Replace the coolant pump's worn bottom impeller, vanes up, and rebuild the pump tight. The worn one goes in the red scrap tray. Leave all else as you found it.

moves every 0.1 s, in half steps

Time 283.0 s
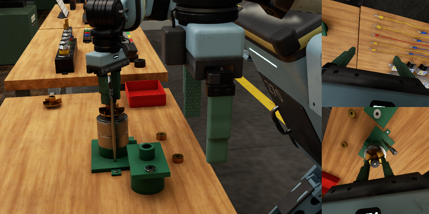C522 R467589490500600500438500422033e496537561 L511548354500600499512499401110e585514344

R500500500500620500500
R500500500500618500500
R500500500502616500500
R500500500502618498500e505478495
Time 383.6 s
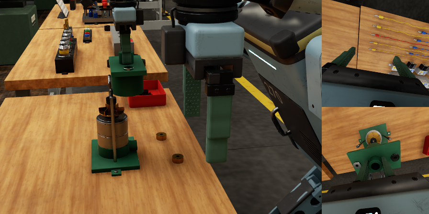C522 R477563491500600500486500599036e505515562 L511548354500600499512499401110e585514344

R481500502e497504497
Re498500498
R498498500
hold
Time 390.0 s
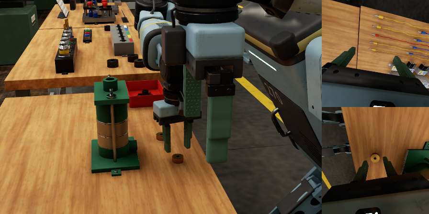C522 R509620481500600500408500461044e493546554 L511548354499600499512499401110e585515344

R500508500
R498500500500500500500
hold
R500500500
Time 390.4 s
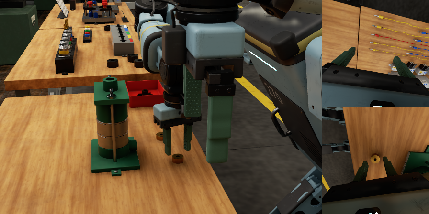C522 R509621481500600500409500459044e493546553 L511548354499600499512499401110e585515344

hold
hold
R500512500
R500524502
R500528502
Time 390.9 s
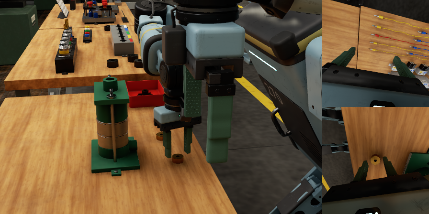C522 R509624481500600500409500459044e493548553 L511548354499600499512499401110e585515344

R500524500
R502516500
hold
R500500500
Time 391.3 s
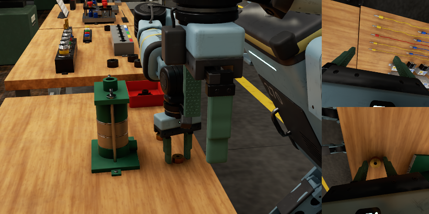C522 R509628481500600500409500459044e492550553 L511548354499600499512499401110e585515344

hold
R500500500500500500476
R500500500
hold
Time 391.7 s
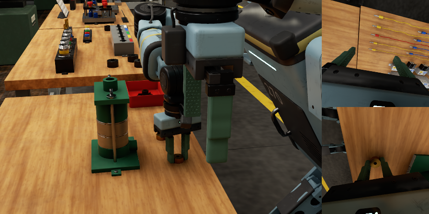C522 R509628481500600500409500459029e492550553 L511548354499600499512499401110e585515344

hold
R500498500
R500488500500498500500
R498472500498492500500
R494444499498470500500
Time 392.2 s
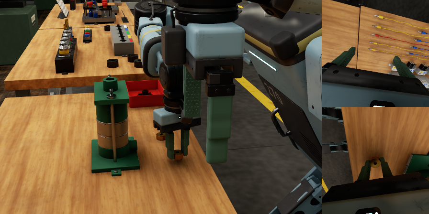C522 R509623481500600499411500454029e493549554 L511548354499600499512499401110e585515344

R488422499500448500500e506450510
R476404497500432500500
R464394494500422500500
R454396494500418500500
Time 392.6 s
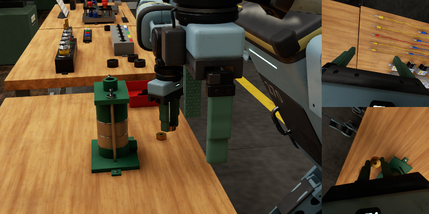C522 R502601481500600500447500415029e495538556 L511548354500600499512499401110e585514344

R444398492500418500500
R435402490500418500500
R429406486500416502500e505474485
R423412487500416502500e505472477
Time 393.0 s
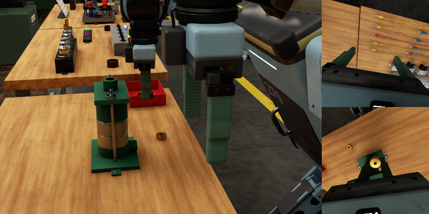C522 R488580479500600500506500400029e496532555 L511548354500600499512499401110e585514344

R421418487500420500500
R423430487500426502500
R431448489500436502500
R448472493500456502500
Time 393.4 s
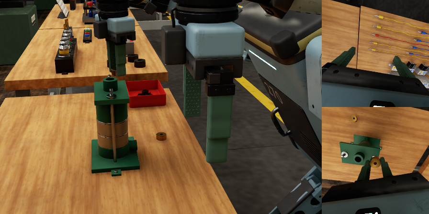C522 R472566476501600500554500416029e496529548 L511548354499600499512499401110e585514344

R468492495500472502500
R484502499
R494502499500496500500
hold
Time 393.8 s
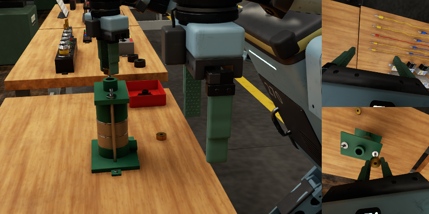C522 R469566476500600500562500421029e496530545 L511548354499600499512499401110e585514344

hold
hold
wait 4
R500514502
R500530502
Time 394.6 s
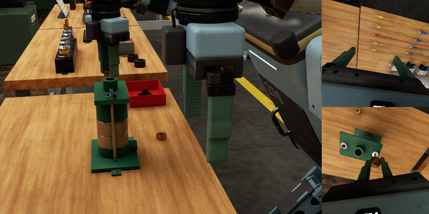C522 R469568476500600500562500421029e495530546 L511548354499600499512499401110e585514344

R500538500
R500538500
R500532500
R500520500
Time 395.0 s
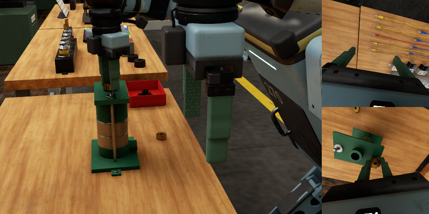C522 R469576476500600500562500421029e494535547 L511548354499600499512499401110e585514344

R500510500
hold
hold
hold
R500506500
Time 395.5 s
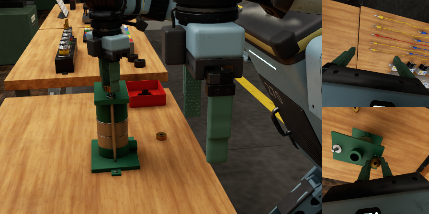C522 R469577476500600500562500421029e494535547 L511548354499600499512499401110e585514344

R500512500500508500500
R500510500500548500500e503492505
R500504500500590500500
R500500500500610500500
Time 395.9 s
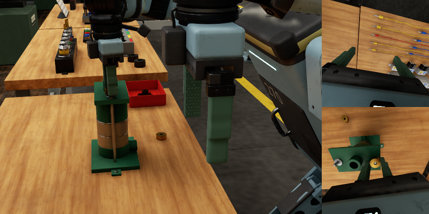C522 R469578476500600500520500402029e495534548 L511548354499600499512499401110e585515344

R500500500500614500500
R500500500500616500500
R500500500502614498500e506480499
R500500500500612498500
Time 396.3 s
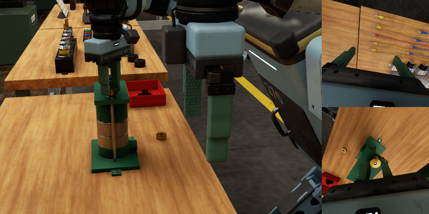C522 R469578476500600500439500421029e495531548 L511548354499600499512499401110e585514344

R500502500502614498500
R500502500502614498500
R500502500502614498500e507482497
R498502500502616498500
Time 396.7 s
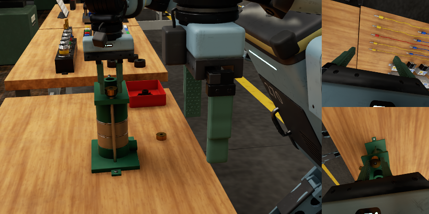C522 R469578476500600500400500495029e497528548 L511548354500600499512499401110e585515344

R498502500502616498500
R498502500500614498500e509478498
R498502500500612500500
R498502500502614498500
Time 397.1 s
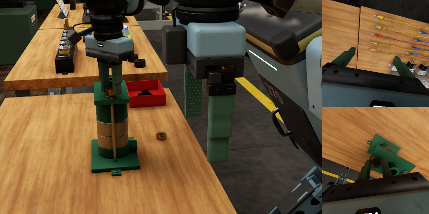C522 R469578476500600500432500573029e498523547 L511548354499600499512499401110e585515344

R498502500500614498500
R498502500500614500500
R498502500502614500500e514472493
R498502500502614500500
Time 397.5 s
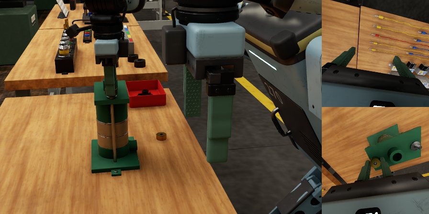C522 R469578476500600500512500599029e501518546 L511548354499600499512499401110e585515344

R498502500502614500500
R498502502502614498500
R498502502502614498500
R498502502502614498500e518470483
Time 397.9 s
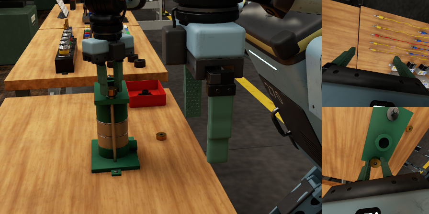C522 R469578476500600499583500556029e503513544 L511548354499600499512499401110e585515344

R498502502502606498500
R498502502502568498500
hold
hold
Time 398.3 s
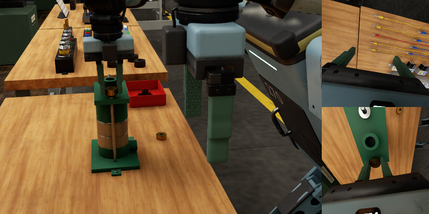C522 R469578476500600499598501518029e506509542 L511548354499600499512499401110e585515344

hold
R500500500500500500500
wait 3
R500502502502450500510e481530512
R500502502502400500508
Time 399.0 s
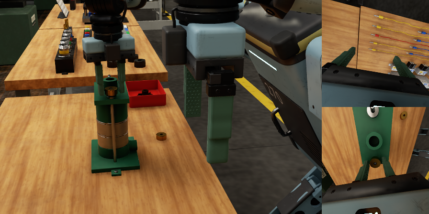C522 R469579476500600500590500543039e504511543 L511548354499600499512499401110e585515344

R498502502500384500500
R500498500498382500500
R500500500498382500500
R500500500500382500500e490522508
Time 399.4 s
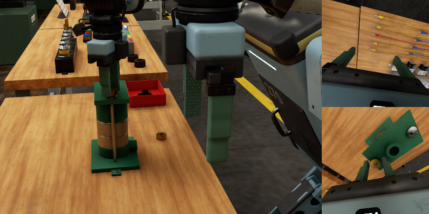C522 R469579476500600500524500597037e500519546 L511548354499600499512499401110e585515344

R500500500500382502500
R500500500498380502500
R500500500498380500500
R500500500500384500500e494516501
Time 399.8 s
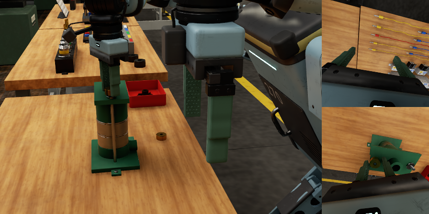C522 R469579476500600500439500579037e498524548 L511548354499600499512499401110e585515344

R500500498500382500500
R500500498500382500500e496512501
R500500500500388502500
R500500500498394502500e497508503
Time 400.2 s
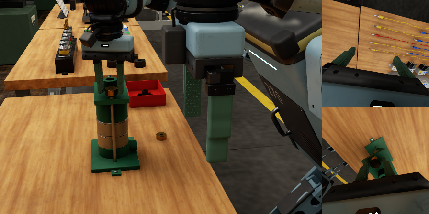C522 R469579476500600500400500505037e497527548 L511548354499600499512499401110e585514344

R500502500498392500500
R500498500500386500500
R500498500500382500500
R500500500500384500500e496512499
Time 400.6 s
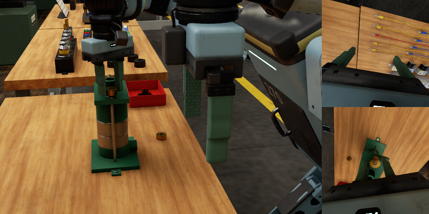C522 R469579476500600500431500427037e496531548 L511548354499600499512499401110e585515344

R500500500500384500500
R500500500498382502500
R500500500498382500500
R500500502500382500500e496514499
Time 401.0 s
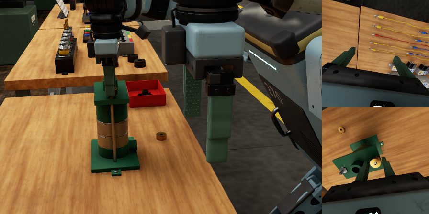C522 R469578476500600500514500401037e494534548 L511548354499600499512499401110e585515344

R500500500500382502500
R500500500500386502487
R500500500500454500500
R500500500500548498500e502490498
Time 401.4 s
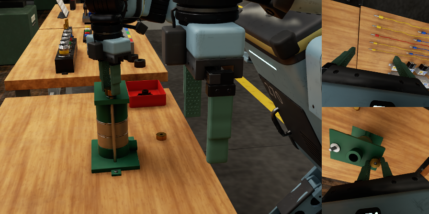C522 R469579476500600500560500420029e494537548 L511548354499600499512499401110e585514344

R500500500500604498500
R500502500502618500500
R500502500502618500492
R500502500500618498500e505482503
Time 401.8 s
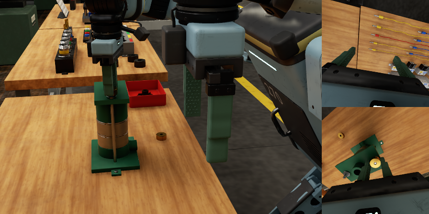C522 R469579476500600500477500403029e495534548 L511548354499600499512499401110e585515344

R500502500500618498500
R500502500502618498500
R500502500502618500500
R500502500502618500500e506482499
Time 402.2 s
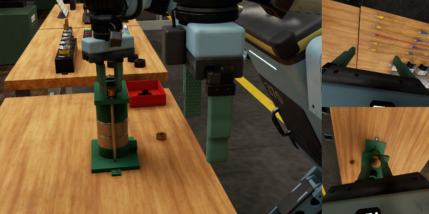C522 R469579476500600500410500457029e496530548 L511548354499600499512499401110e585514344

R498502500500618498500
R498502500500620498500e507478495
R498502500502618498500
R498502500502618498500
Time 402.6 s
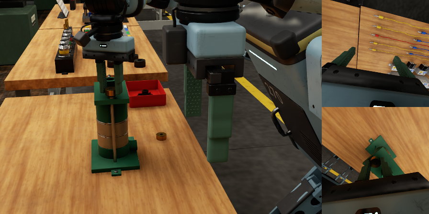C522 R469579476500600500410500544029e497526548 L511548354499600499512499401110e585515344

R498502500500618500500
R498502500500618500500e511476498
R498502500500618498500
R498504500502618498500
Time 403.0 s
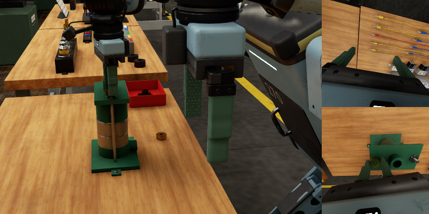C522 R469579476500600500478500597029e499521547 L511548354499600499512499401110e585515344

R498504500502620500500
R498504500502620500500
R498504502500618500500e515470489
R498504502502616500500
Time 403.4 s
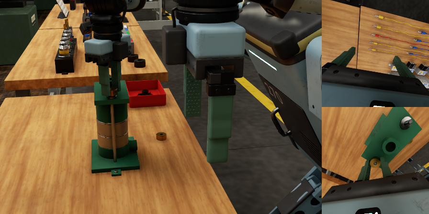C522 R469579476500600500563501578029e502515545 L511548354499600499512499401110e585515344

R498504502502616498500
R498504502500616498500
R498504502502584498500
R498504502502534500500
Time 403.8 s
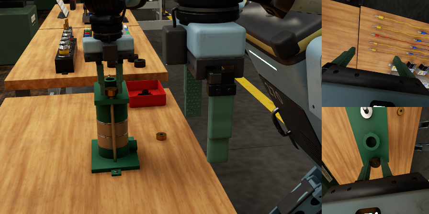C522 R469579476500600500598500519029e505511543 L511548354499600499512499401110e585515344

hold
hold
R500500500500500500500
hold
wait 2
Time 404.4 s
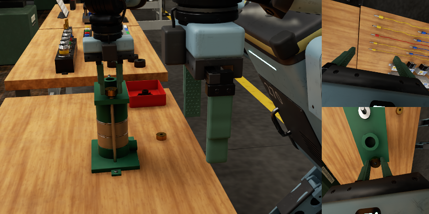C522 R469579476500600500598500518029e505510543 L511548354499600499512499401110e585515344

R500502500500450500510e483526511
R498502502500400500508
R498502502500382500500
R500500500500382500500
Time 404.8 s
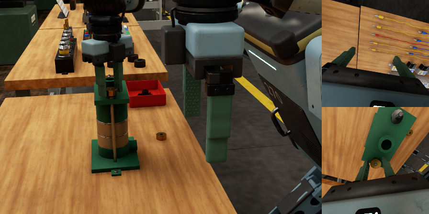C522 R469579476500600500563500577037e502516545 L511548354499600499512499401110e585514344

R500500500498382502500
R500500500498380502500
R500500500500382500500
R500500500500382500500
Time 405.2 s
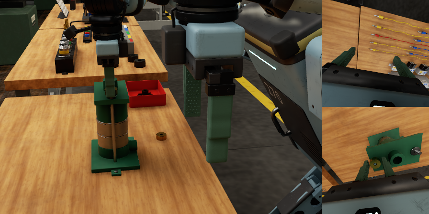C522 R469579476500600500479500598037e499523547 L511548354499600499512499401110e585515344

R500500498498382500500e493518503
R500500500498384500500
R502500500500390502500
R500500500500394502500e498506502
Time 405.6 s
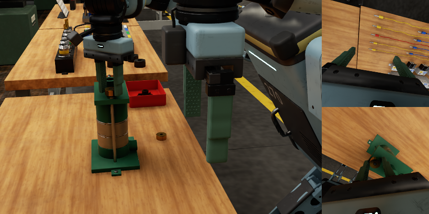C522 R469579476500600500412500548037e497527548 L511548354499600499512499401110e585515344

R500500500500392500500
R500500498500388500500
R500500500498382500500e494516501
R500498500498380500500
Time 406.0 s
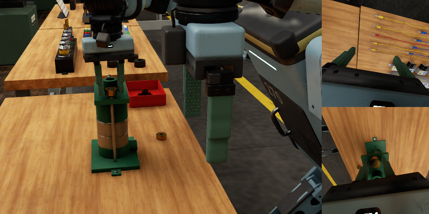C522 R469579476500600500407500464037e496530548 L511548354499600499512499401110e585514344

R500500500498382502500
R500502500500382502500
R500500500500380500500e497512497
R500498500500382500500
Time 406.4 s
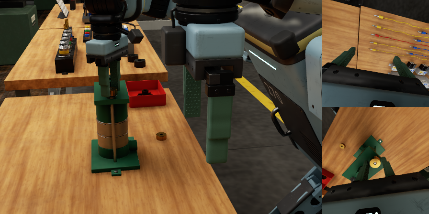C522 R469579476500600500470500405037e495533548 L511548354500600499512499401110e585515344

R500500500500384500500
R500500500500382500500
R500500500500382502500e498508500
R500500500498386502487
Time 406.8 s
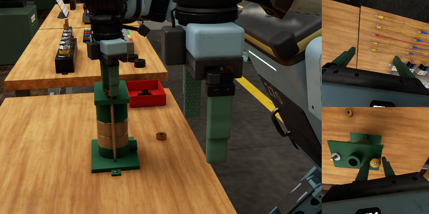C522 R469579476500600500555500417035e494536548 L511548354500600499512499401110e585515344

R500500500500454500500
R500500502500548498500
R500500500500602498500
R500502500502618500493e505482503
